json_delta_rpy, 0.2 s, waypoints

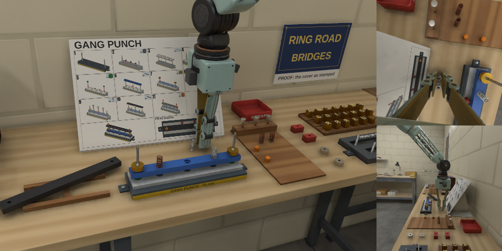R 915 280 31, 0 0 -100, -100 0 0, 13. Camera 142 645 533, 81 -33 -48, -35 -94 6

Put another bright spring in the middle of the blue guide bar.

{"arm": {"position": {"x": -0.4, "y": 0.2, "z": 12.0}, "grip": 0.00}}
